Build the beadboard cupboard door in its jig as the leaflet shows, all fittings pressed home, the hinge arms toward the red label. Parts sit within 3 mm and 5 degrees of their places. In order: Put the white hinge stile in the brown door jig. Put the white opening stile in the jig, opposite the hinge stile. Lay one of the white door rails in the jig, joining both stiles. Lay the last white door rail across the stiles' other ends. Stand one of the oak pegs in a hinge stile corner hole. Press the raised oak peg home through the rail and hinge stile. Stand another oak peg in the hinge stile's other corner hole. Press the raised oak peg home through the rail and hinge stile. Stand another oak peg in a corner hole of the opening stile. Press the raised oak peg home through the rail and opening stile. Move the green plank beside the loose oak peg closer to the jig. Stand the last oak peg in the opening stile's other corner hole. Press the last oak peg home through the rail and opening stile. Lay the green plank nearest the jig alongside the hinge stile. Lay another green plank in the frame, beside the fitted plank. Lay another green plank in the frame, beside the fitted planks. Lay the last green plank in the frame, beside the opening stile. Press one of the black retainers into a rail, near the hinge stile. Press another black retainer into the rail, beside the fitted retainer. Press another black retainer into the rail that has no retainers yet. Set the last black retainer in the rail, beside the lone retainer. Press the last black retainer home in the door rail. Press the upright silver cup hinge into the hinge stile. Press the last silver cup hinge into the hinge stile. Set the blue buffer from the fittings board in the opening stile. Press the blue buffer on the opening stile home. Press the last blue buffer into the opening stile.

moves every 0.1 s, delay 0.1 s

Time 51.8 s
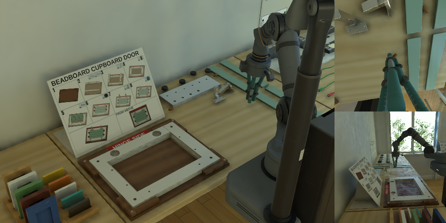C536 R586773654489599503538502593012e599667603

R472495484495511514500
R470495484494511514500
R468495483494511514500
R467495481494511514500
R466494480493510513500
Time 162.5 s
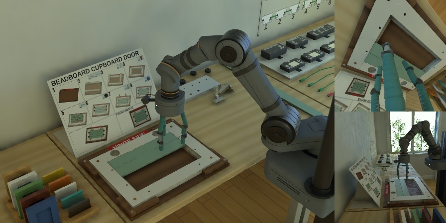C536 R507765577499600499537500407083e551659555

R543499530500514498500
R544500529500513498500
R544500530500512499500
R544500530500512499500
R544500530500512499500
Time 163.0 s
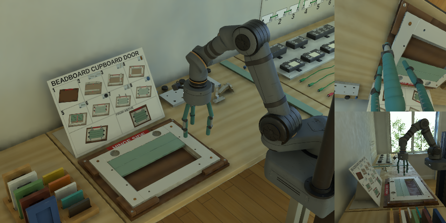C536 R531764593499600499513499401083e564654561

R543501530501511499500
R543501530501511498500
R544501530500512498500
R544501530500512499500
R544501531500511499500
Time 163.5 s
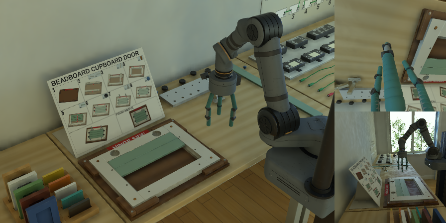C536 R555765609499600499491499400083e574652570

R544501530500511499500
R543501530500511499500
R544501530500511499500
R544501530501511499500
R544502530501512499500
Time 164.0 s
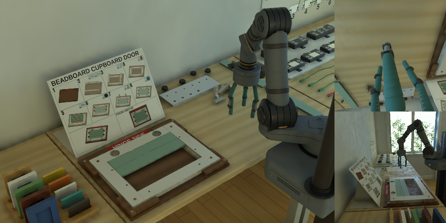C536 R579766625500600499470499405083e585653582

R543502530500512499500
R543502530500512499500
R543501530501512499500
R544501529501512500500
R543502530501513500500
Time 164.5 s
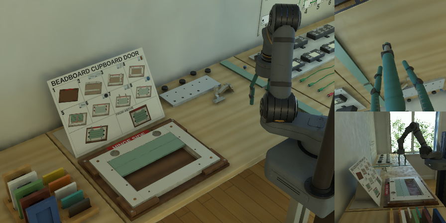C536 R606766642500600499447499415083e597656596

R543503530501513499500
R543503530500514499500
R543503530501515500500
R542504528501515499500
R537506525501515499500
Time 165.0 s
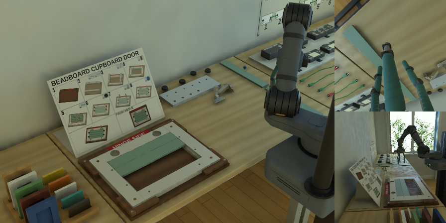C536 R627768657500600499428499431083e611662611

R526509518501512500500
R512514509
R502513502501501499500
R499506500501500499500
hold
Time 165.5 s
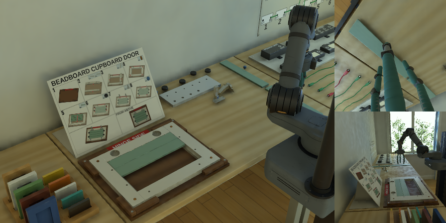C536 R634774661501600499420500439083e616667617

R500500500
hold
R500504500
R500511499501500501500
R500515499
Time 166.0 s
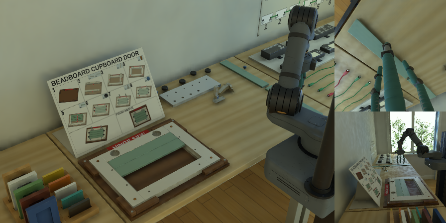C536 R634776661500600500420500439083e617667617

R500514499500500501500
R499509500
R500504501
hold
hold
